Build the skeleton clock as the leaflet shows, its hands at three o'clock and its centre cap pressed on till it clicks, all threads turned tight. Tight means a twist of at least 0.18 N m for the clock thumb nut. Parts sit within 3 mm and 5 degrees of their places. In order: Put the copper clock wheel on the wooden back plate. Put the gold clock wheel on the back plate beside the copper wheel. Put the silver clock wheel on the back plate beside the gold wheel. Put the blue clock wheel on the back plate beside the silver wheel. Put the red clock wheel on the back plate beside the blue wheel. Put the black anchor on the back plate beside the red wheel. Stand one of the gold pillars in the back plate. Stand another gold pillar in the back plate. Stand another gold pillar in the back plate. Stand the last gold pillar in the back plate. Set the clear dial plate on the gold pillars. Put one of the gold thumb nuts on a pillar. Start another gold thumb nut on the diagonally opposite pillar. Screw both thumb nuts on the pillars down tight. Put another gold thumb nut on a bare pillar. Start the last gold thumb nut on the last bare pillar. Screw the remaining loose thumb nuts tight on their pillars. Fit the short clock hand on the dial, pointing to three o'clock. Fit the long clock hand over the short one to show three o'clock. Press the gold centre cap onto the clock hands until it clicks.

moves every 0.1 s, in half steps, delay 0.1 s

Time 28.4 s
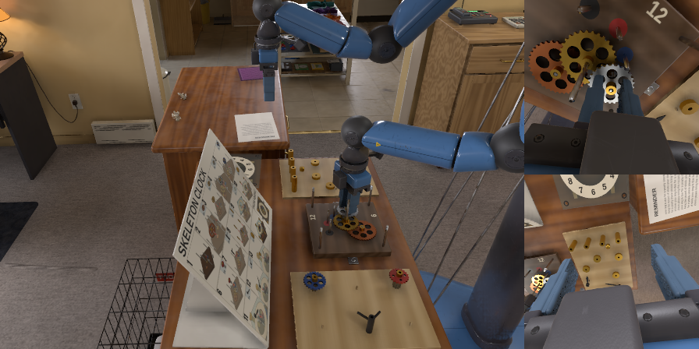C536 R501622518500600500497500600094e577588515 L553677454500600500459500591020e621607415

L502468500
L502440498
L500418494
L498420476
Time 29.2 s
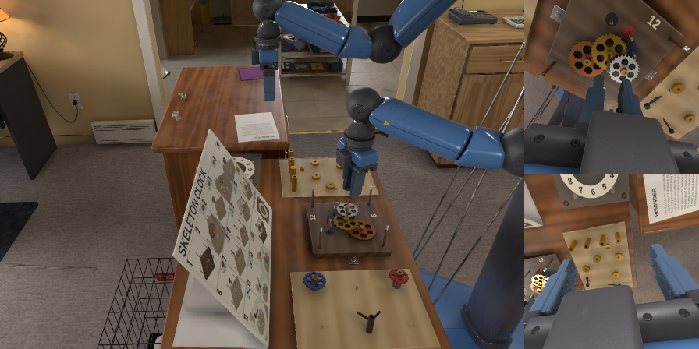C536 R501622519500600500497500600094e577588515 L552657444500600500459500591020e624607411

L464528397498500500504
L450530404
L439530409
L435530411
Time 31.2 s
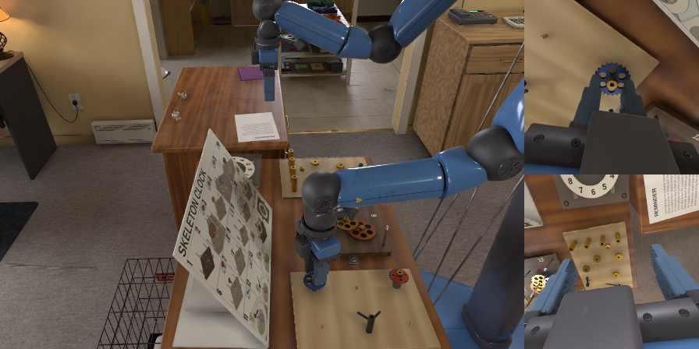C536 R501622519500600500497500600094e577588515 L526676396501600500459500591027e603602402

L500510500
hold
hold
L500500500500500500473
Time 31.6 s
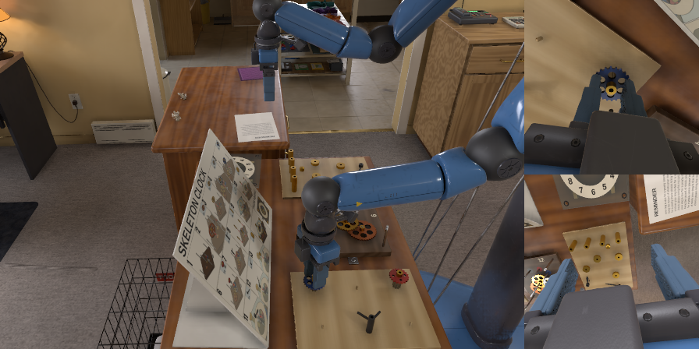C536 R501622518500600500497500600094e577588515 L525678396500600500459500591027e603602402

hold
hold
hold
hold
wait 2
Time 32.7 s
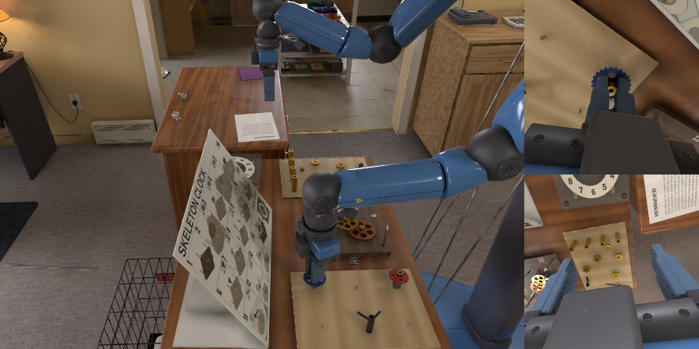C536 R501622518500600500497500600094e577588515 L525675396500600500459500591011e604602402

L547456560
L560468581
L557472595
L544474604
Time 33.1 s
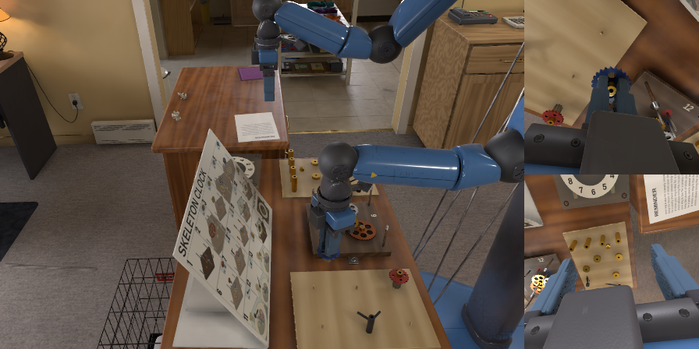C536 R501622518500600500497500600094e577588515 L535665409499600500459500591011e615606406

L525474610
L513474613
L509476611
L507482607
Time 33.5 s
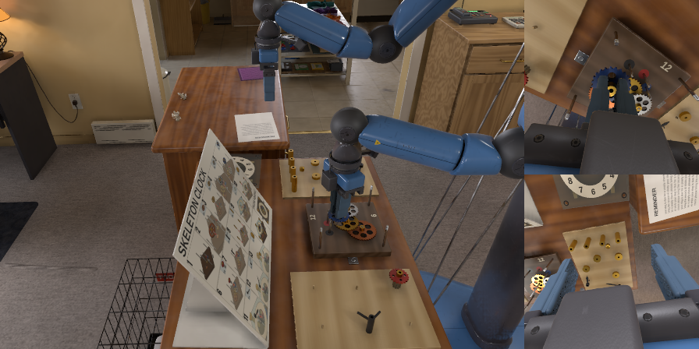C536 R501622518500600500497500600094e577588515 L542659432500600499459500591011e619606411

L507504585
L505526559
L503534532
L501530512
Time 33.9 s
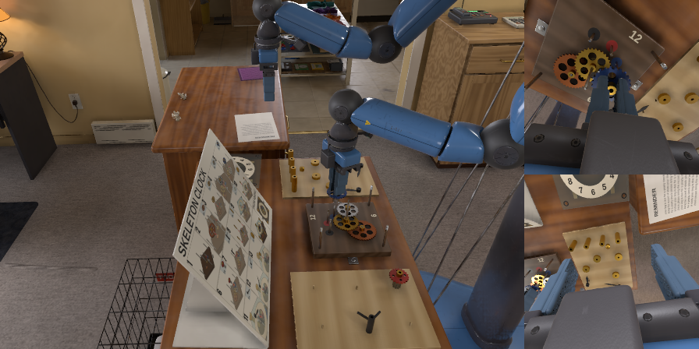C536 R501622519500600500497500600094e577588515 L544660451500600500459500591011e615605416

L500518502
L500506500
hold
hold
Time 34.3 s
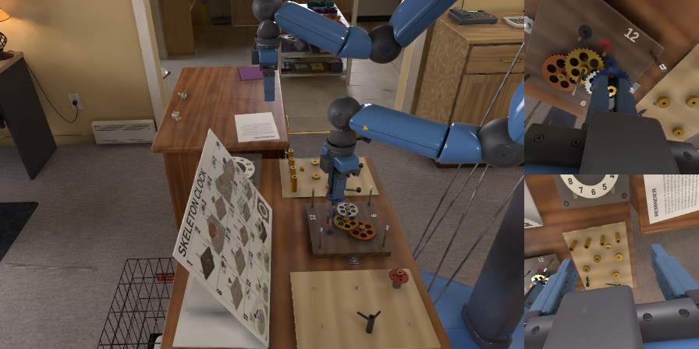C536 R501622518500600500497500600094e577588515 L544665453500600500459500591011e615605417

hold
L500506498
L500514498
L500520498
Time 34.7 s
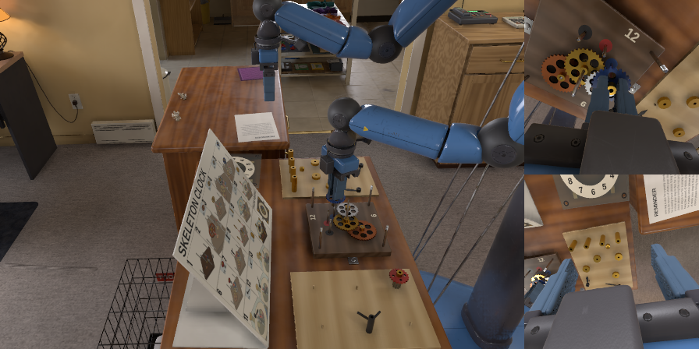C536 R501622519500600500497500600094e578588515 L544666453500600500459500591011e615605417

L500520500
L500520500
L500520500
L500520500
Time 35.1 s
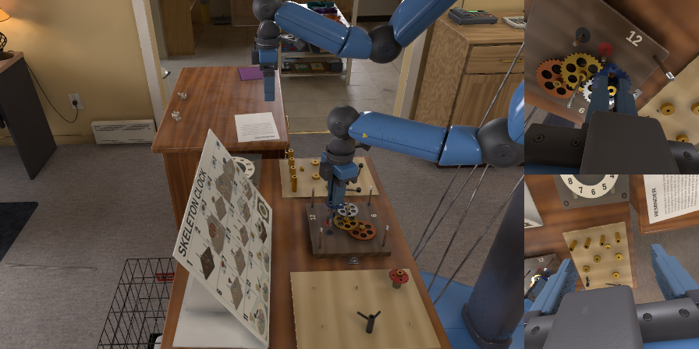C536 R501622519500600500497500600094e577588515 L544670453500600500459500591011e615605417

L500520500
L500518500
L500516500
L500508500
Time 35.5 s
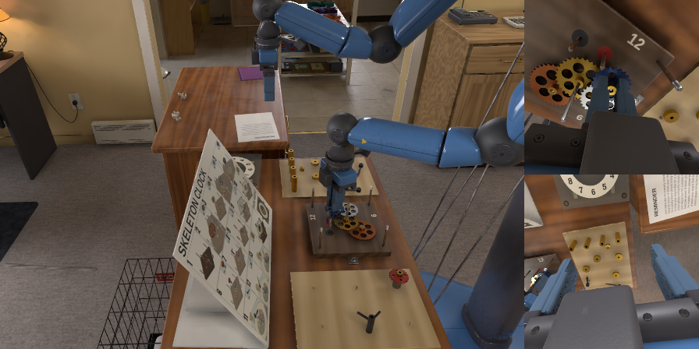C536 R501622518500600500497500600094e577588515 L544675453500600500459500591011e614605417

hold
hold
L500502500500500500510
L500502500500500500509
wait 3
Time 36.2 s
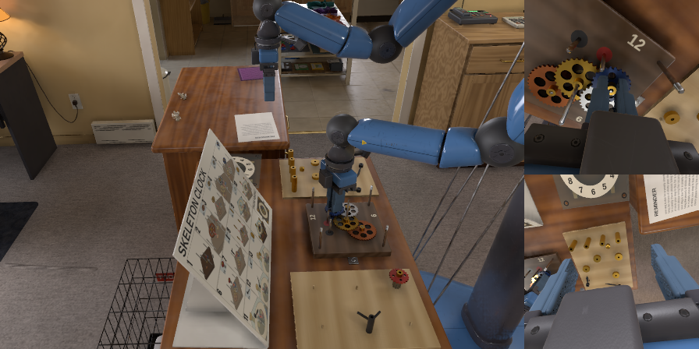C536 R502622518500600500497500600094e578588515 L544675453500600500459500591012e614605417

hold
L500490500
L500476500
L499466488
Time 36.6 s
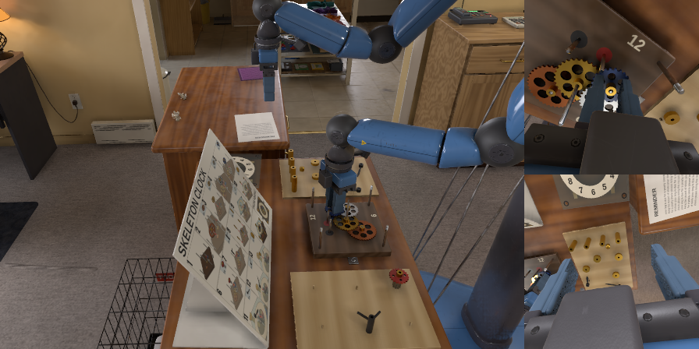C536 R501622518500600500497500600094e577588515 L543675453500600500459500591020e614605417

L495460465
L489468439
L483488410
L493502393500500500503
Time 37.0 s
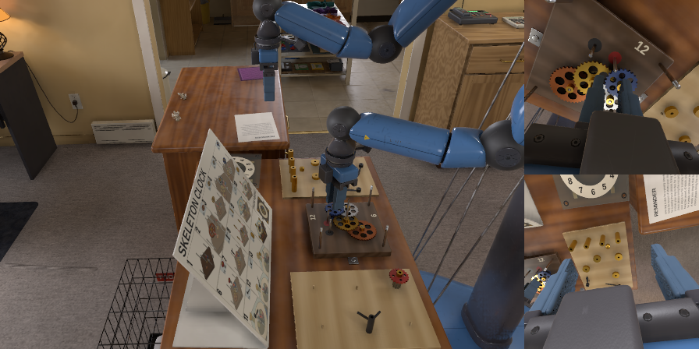C536 R501622519500600500497500600094e577588515 L542667445500600500459500591020e616605414

L513504389
L538504397498500500504
L565504409
L583504418
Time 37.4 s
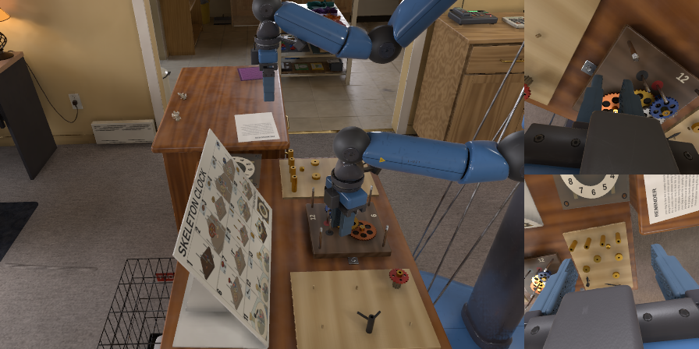C536 R501622518500600500497500600094e577588515 L545668421500600501459499591024e624607408

L588504425
L584504430
L575504438
L556510454498498500503
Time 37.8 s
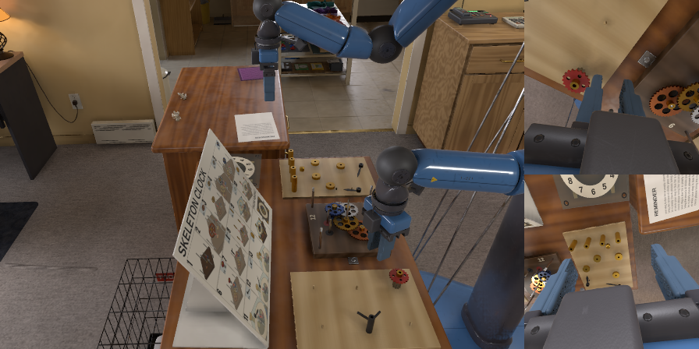C536 R502622518500600500497500600094e577588515 L563669404500600500459500591024e643609405

L532520474
L513520489
hold
hold
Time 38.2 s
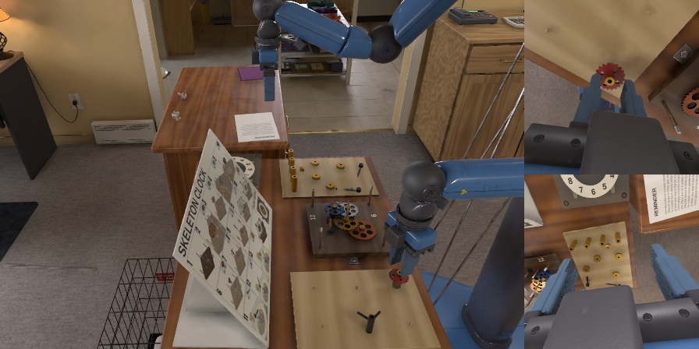C536 R502622518500600500497500600094e577588515 L571672397499600500458500591027e651608407

hold
L502500500
hold
hold
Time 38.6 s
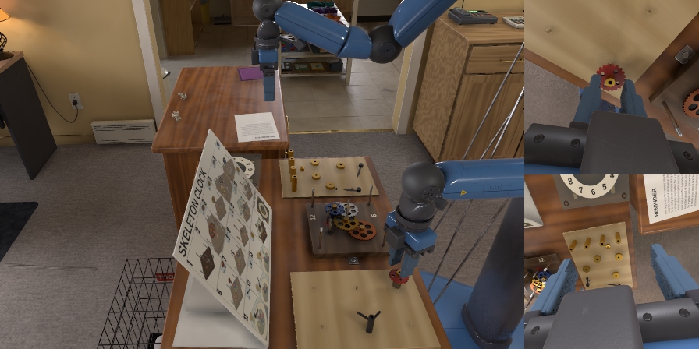C536 R501622518500600500497500600094e577588515 L572672397500600499458500591027e651608407

hold
L500508500
L500516498500502500500
L500518498
L500516500
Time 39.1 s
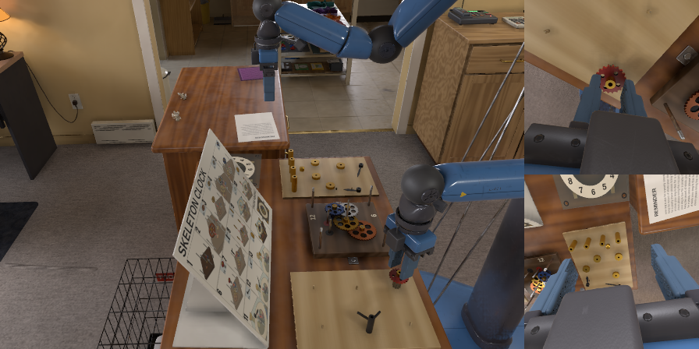C536 R501622519500600500497500600094e577588515 L572674397500600499459500591027e651608407

L500510500502500500500
hold
hold
L500500500500500500473
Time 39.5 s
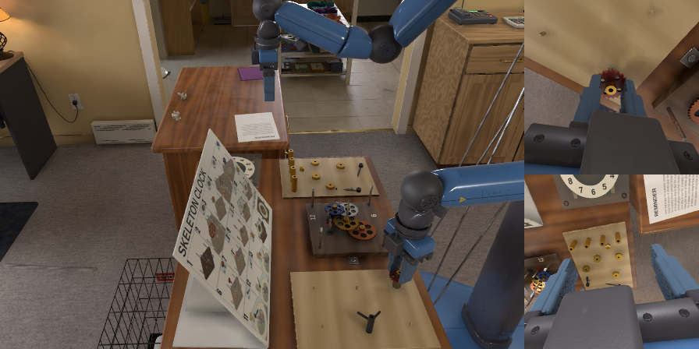C536 R501622518500600500497500600094e577588515 L572677397500600500459500591027e650608407

hold
hold
hold
hold
hold
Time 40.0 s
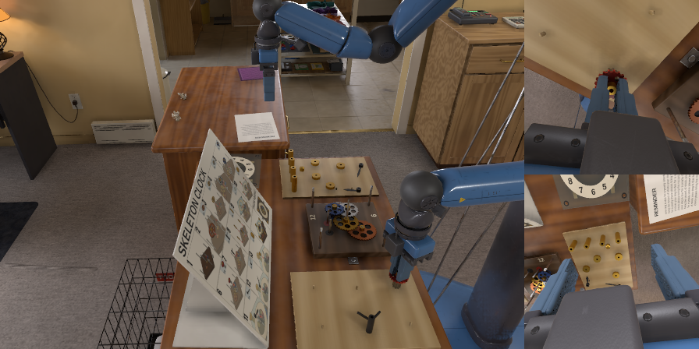C536 R501622518500600500497500600094e577588515 L572677397500600500459500591012e650608407

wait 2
L500482500
L498466504
L486464525
L468468548
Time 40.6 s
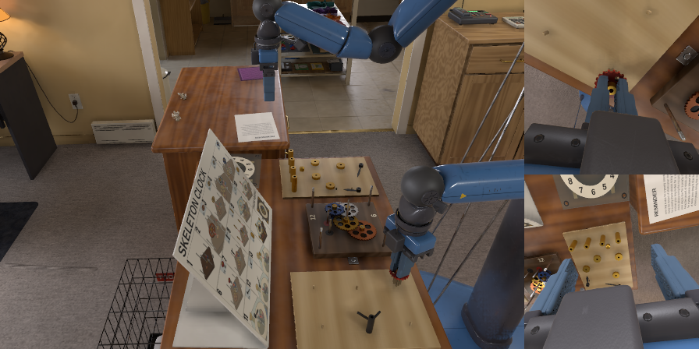C536 R501622518500600500497500600094e577588515 L571673398500600500459500591011e651608407

L450472572
L441474592
L436474599
L434474599
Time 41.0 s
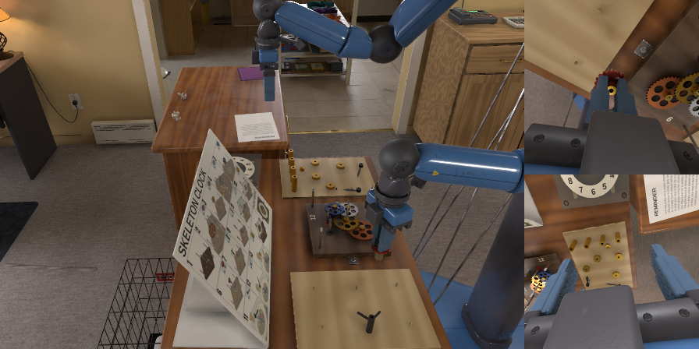C536 R502622518500600500497500600094e578588515 L561667413500600500459500591011e641609405

L434474599
L434474599
L441476590
L450480574
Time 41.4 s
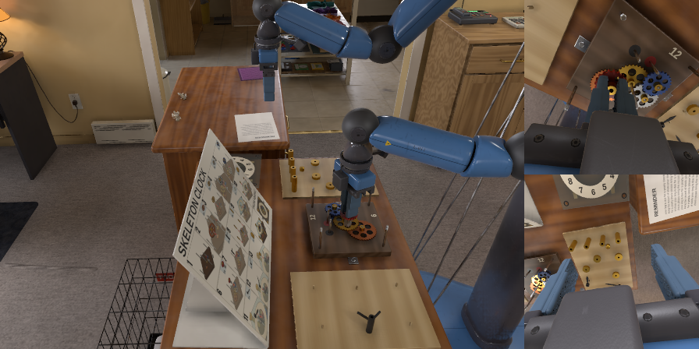C536 R501622518500600500497500600094e577588515 L547661435500600500459500591011e623607410

L468498548
L486512523
L497510508500500500500
L500502500
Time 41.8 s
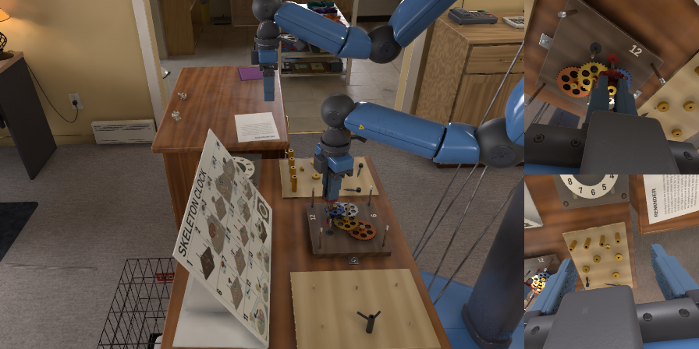C536 R501622519500600500497500600094e578588515 L539660446500600500459500591011e613604416

hold
hold
hold
L500506500
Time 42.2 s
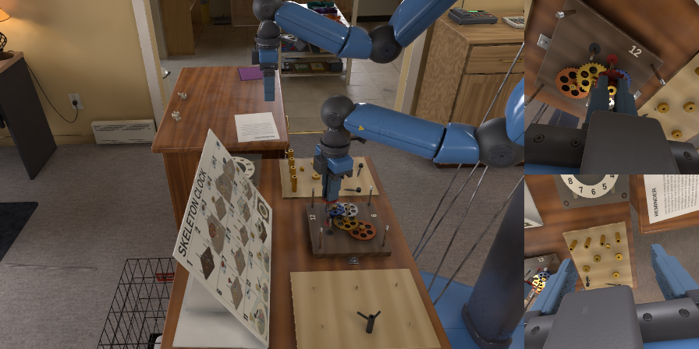C536 R501622518500600500497500600094e578588515 L539661446500600500459500591011e613604416

L500514500
L500516500
L500516500
L500518500
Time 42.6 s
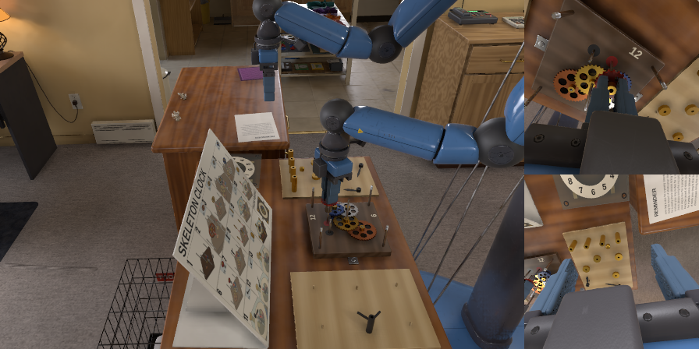C536 R501622519500600500497500600094e577588515 L539663447500600500459500591011e612604416

L500518500
L500518500
L502518500
L502518500
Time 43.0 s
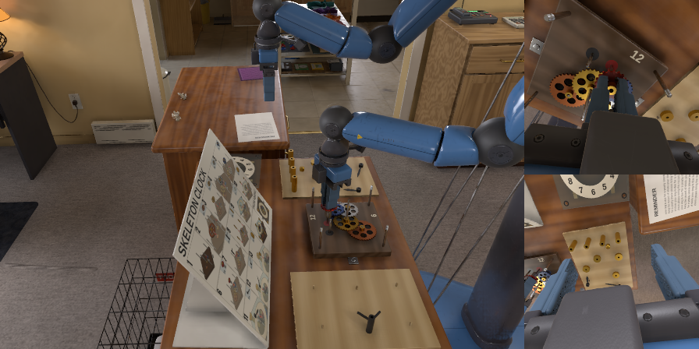C536 R501622518500600500497500600094e577588515 L539668447500600500459500591011e612604416

L502518500
L500518500
L500518500
L500510500
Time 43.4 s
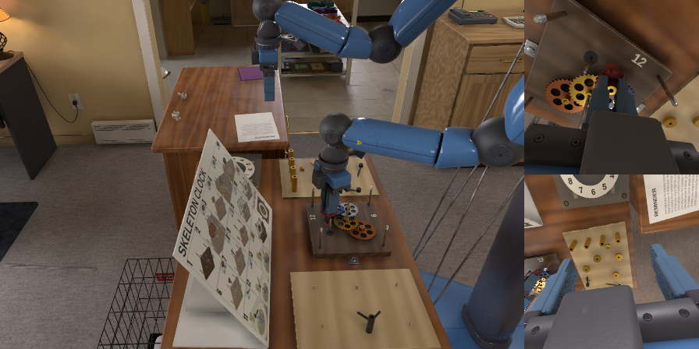C536 R501622518500600500497500600094e577588515 L539672447500600500459500591011e612604416

hold
hold
L502500500500500500510
L500500500500500500509
hold
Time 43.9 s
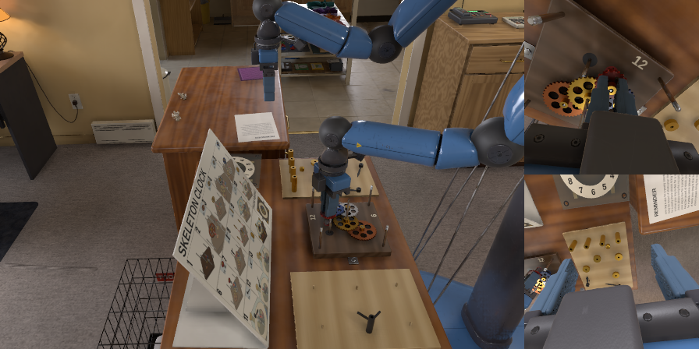C536 R501622518500600500497500600094e577588515 L539674447500600500459500591011e612604416

hold
L502496500
L502482498
L503470492500498500500
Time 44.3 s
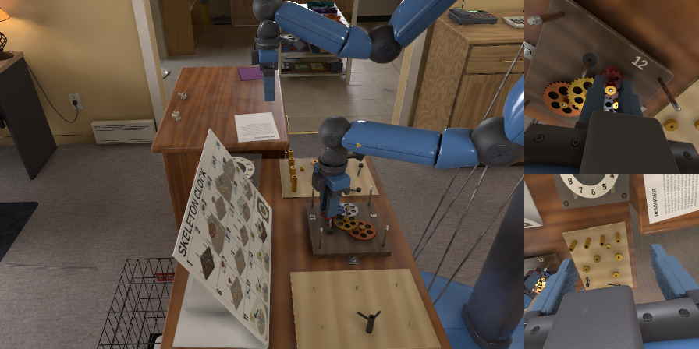C536 R501622518500600500497500600094e577588515 L539673447500600500459500591020e612604416

L505474468500490500500
L509486439500482500500
L513496407500474500500
L517500385500466500503
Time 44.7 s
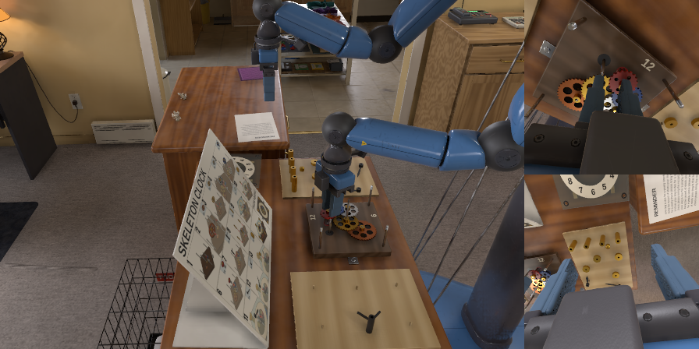C536 R501622519500600500497500600094e577588515 L540668439500600500452500588020e615605413

L520502377500464500500
L520502375500464500504
L520502375498464500500
L520502375498464500500
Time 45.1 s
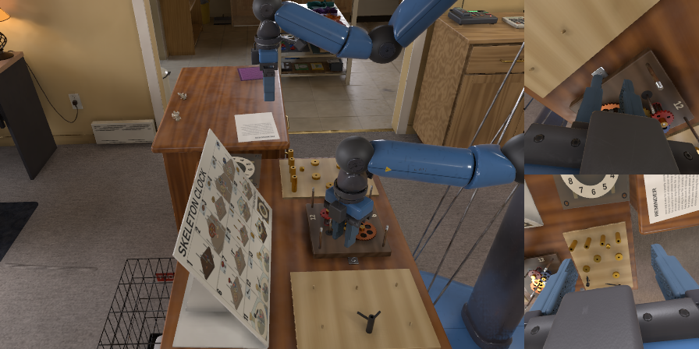C536 R501622518500600500497500600094e577588515 L544669413500600501431499572024e624607406

L518502375498464500500
L520502377498464500500
L519502385498466500503
L516504399498470500500
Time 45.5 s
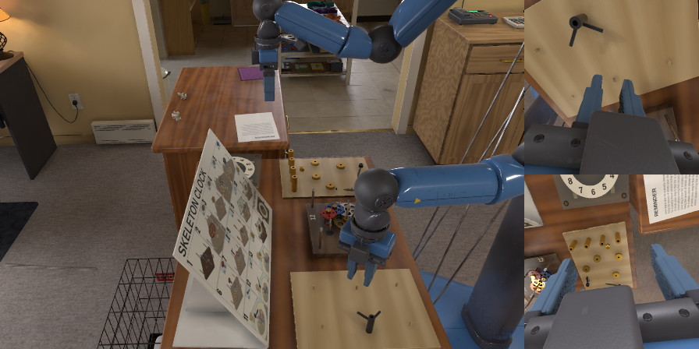C536 R501622519500600500497500600094e578588515 L548669385500600501413499550024e626608402

L509512433498480500500
L503520466498490500500
L501514488
L500504498
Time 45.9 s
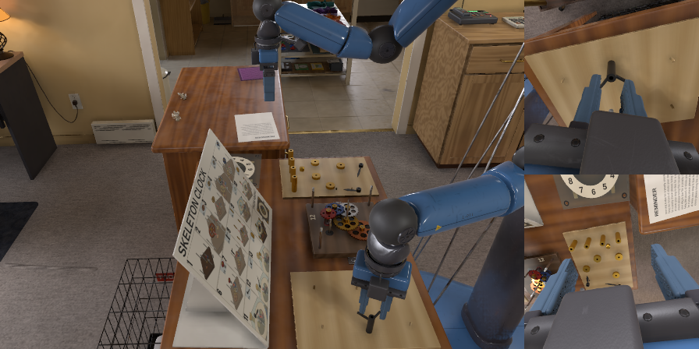C536 R501622518500600500497500600094e578588515 L551672370500600500407500535027e625607400

hold
hold
hold
L500508500
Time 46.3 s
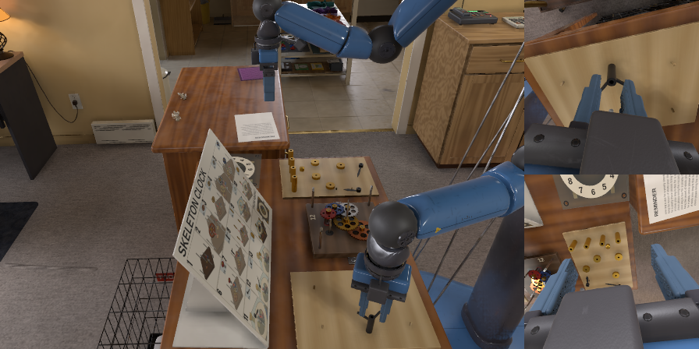C536 R501622519500600500497500600094e577588515 L551672369500600500406500535027e625607400

L500516500
L500518500
L500518500
hold
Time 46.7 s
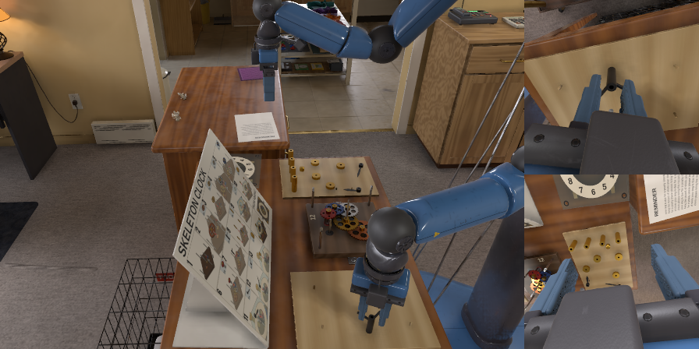C536 R501622518500600500497500600094e577588515 L551676369500600500406500535027e624607399

hold
L500500500500500500473
hold
hold
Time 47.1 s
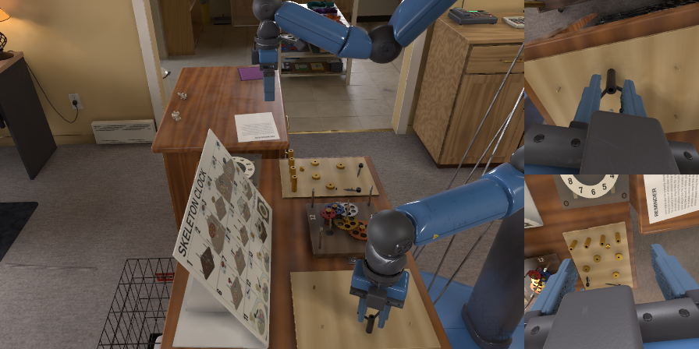C536 R501622518500600500497500600094e577588515 L551677369500600500406500535027e624607399

hold
hold
hold
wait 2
R505510490500498500496 L500484500
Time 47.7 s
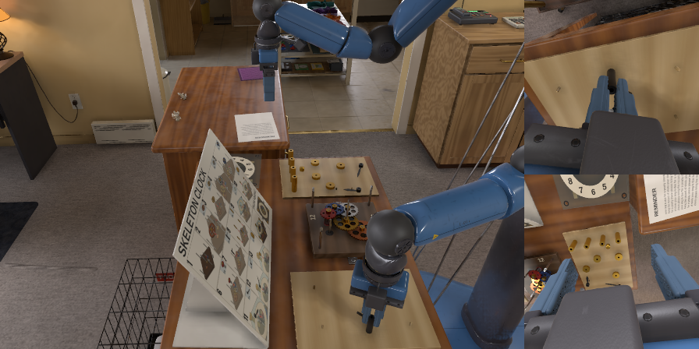C536 R501622518500600500497500600094e577588515 L551677369500600500406500535011e624607399

R512524479500496500482 L500468504
R521544462500494500500 L498466524
R528562446500490500475 L494470552
R535574437500488500500 L488474579
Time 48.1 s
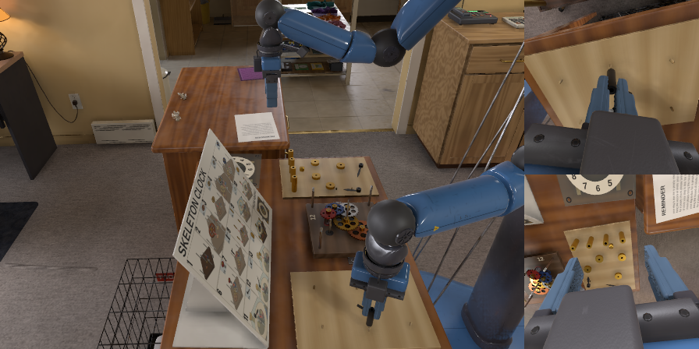C536 R504628514500600500494500600076e581591513 L550671372500600500407500536011e625608400

R537580433500488500483 L482478601
R535582433500488500500 L481480613
R535582433498488500487 L481478615
R533582438498490500500 L481478615
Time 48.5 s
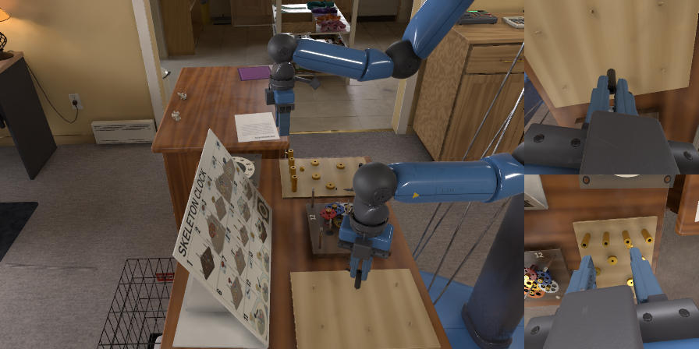C536 R512645499500600501485500599045e590597508 L547666393500600499407500536011e626608404

R528578446500490500497 L481478615
R519570463 L479478615
R512560479498496502500 L479480613
R505546490498498502500 L482482601
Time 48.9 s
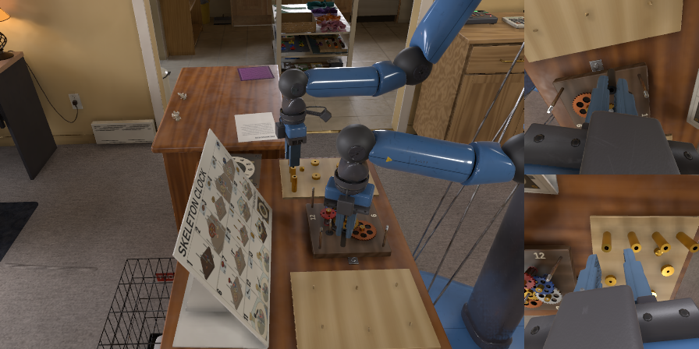C536 R518663487501600501478500598031e595599504 L542661418500600499407500536011e621607408

R502534496 L485486585
R500516500 L492500556
L496512526502500500500
L499512508
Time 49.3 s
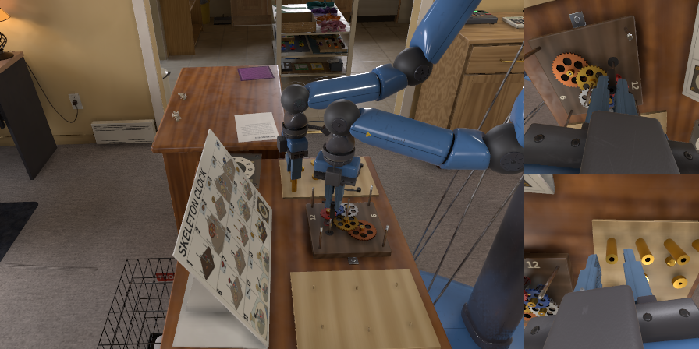C536 R518671486500600500477500597031e595599504 L539659437500600499406500535011e615605413

R502500498
hold
hold
hold
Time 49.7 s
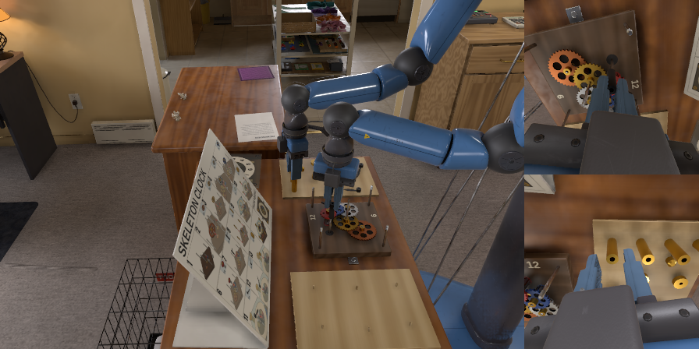C536 R519671486500600500477500597031e595599504 L539661438500600500406500535011e615605413

L500506500
R500498500 L500514500
L500518500
L500518500
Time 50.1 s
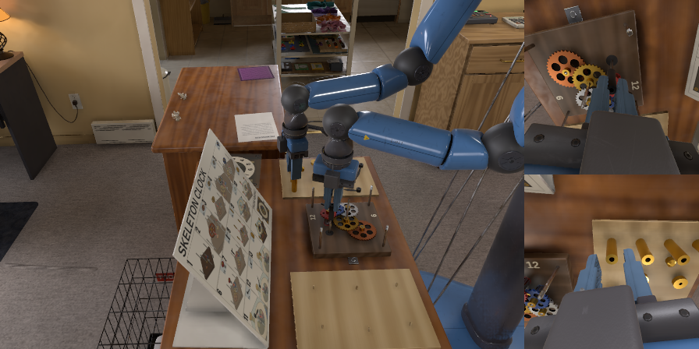C536 R519671486500600500477500597031e595599504 L539662438500600500406500535011e615605413

L500518500
L500518500
L500518500
L500518500
